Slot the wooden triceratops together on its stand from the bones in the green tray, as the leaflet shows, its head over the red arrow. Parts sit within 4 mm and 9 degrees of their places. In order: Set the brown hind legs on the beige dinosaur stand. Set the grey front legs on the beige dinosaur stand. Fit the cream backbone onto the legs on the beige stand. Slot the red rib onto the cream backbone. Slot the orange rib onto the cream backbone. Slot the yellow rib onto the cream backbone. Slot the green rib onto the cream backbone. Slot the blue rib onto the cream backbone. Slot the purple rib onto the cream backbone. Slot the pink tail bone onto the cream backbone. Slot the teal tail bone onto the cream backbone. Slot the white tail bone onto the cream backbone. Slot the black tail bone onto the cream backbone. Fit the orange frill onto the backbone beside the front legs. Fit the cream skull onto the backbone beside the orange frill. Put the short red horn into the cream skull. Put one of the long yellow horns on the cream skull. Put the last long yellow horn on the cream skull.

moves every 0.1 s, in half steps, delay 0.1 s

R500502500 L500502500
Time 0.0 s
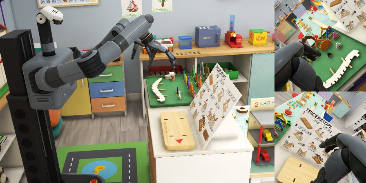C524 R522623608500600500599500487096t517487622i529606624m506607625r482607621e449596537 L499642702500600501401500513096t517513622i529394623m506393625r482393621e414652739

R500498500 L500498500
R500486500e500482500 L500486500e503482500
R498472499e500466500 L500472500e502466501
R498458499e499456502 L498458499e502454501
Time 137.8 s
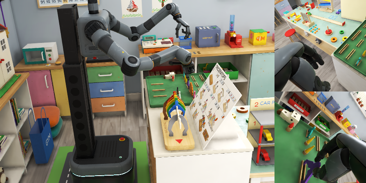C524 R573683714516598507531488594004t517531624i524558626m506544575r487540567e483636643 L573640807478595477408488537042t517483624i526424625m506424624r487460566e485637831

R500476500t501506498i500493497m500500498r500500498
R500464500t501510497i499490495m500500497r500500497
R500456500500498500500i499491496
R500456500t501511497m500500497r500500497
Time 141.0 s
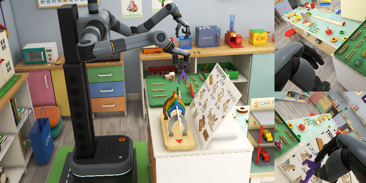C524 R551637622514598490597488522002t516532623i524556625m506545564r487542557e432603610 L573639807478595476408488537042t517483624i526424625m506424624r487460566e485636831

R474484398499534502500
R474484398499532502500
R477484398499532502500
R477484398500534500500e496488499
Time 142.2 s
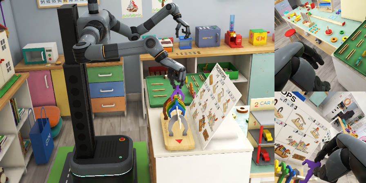C524 R537639565504599484591490460002t516532623i524556625m506545564r486543556e427607610 L573640807478595477408488537042t517483624i526424625m506424624r487460566e485636831

R500560500e496512502
R500550500
R500530500
hold
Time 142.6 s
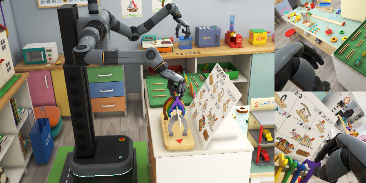C524 R536651565504598483591490460002t516532623i524556625m506545564r486543556e427610611 L573639807478595477408488537042t517483624i526424625m506424624r487460566e485636831

R500502503
hold
hold
R500506500500496500500
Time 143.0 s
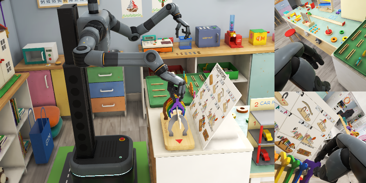C524 R536651565504598483591489460002t516532623i524556625m506545564r486543556e427610611 L573640807478595477408488537042t517483624i526424625m506424624r487460566e485636831

R500510500499492502500
R498514499499492502500
R500516500500496500500
R500520500
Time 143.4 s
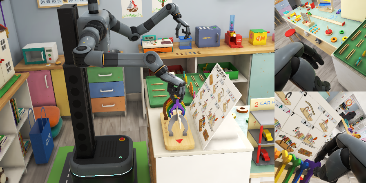C524 R536653565504598482593490464002t516532623i524556625m506545564r486543556e427610611 L573640807478595477408488537042t517483624i526424625m506424624r487460566e485636831

R500524500
R500524500
R500524500
hold
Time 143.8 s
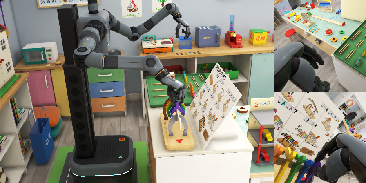C524 R537658565504598483593490464002t516532623i524556625m506545564r486543556e427612611 L573640807478595477408488537042t517483624i526424625m506424624r487460566e485636831

R500506500
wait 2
Rt503508498i500493497
Rt501503499i500498499
Rt500499500i500501500
